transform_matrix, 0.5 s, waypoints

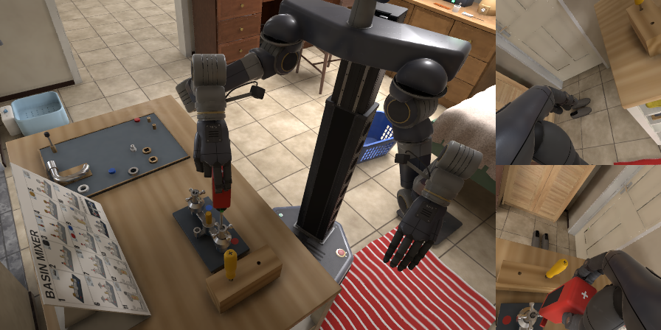R 557 -32 1149, 1 0 -100, 69 72 0, 35, tips 15 21 124, 24 71 125, 7 71 125, -10 43 56, -22 42 51. L 346 351 1016, 0 0 -100, -100 0 0, 96, tips 15 12 123, 21 -106 124, 4 -106 125, -13 -107 122, -28 -104 102. Base. Camera 937 320 1693, -58 -43 -70, -62 78 4
right matrix: -0.719 0.695 0.006 0.557 0.695 0.719 0.001 -0.032 -0.003 0.005 -1.000 1.149; gripper: 0.035; thumb: 0.015 0.021 0.124; index: 0.024 0.071 0.125; middle: 0.007 0.071 0.125; ring: -0.010 0.043 0.056; little: -0.022 0.042 0.051
left matrix: 0.001 -1.000 0.004 0.346 -1.000 -0.001 -0.001 0.351 0.001 -0.004 -1.000 1.016; gripper: 0.096; thumb: 0.015 0.012 0.123; index: 0.021 -0.106 0.124; middle: 0.004 -0.106 0.125; ring: -0.013 -0.107 0.122; little: -0.028 -0.104 0.102
base: 0.000 0.000 0.000

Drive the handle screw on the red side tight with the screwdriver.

right matrix: -0.720 0.694 -0.005 0.557 0.694 0.720 -0.005 -0.032 0.000 -0.007 -1.000 1.146; gripper: 0.021; thumb: 0.020 0.062 0.108; index: 0.021 0.050 0.119; middle: 0.004 0.052 0.118; little: -0.021 0.042 0.051
left matrix: -0.001 -1.000 -0.003 0.347 -1.000 0.001 0.002 0.351 -0.002 0.003 -1.000 1.016
